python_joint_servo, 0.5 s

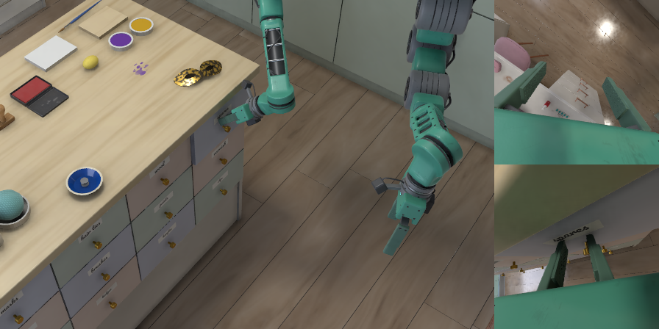R joints -43 -52 19 101 100 113 -68, 168 -304 89, 24 -71 -66, -94 0 -34, 34. L joints 25 -17 89 48 136 142 -144, 475 407 434, 22 -10 -97, -91 -37 -17, 104. Torso joints 363. Base. Camera 1396 652 1694, -53 -37 -76, -59 80 2
right.servo_j([-0.749, -0.899, 0.323, 1.759, 1.741, 1.972, -1.183])
right.gripper.move(0.034)
left.servo_j([0.433, -0.295, 1.551, 0.836, 2.368, 2.483, -2.517])
left.gripper.move(0.104)
torso.move(0.363)
base.move(0.000, 0.000, 0.000)

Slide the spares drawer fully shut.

right.servo_j([-0.658, -0.924, 0.310, 1.777, 1.747, 1.881, -1.181])
left.servo_j([0.430, -0.299, 1.550, 0.840, 2.368, 2.483, -2.514])
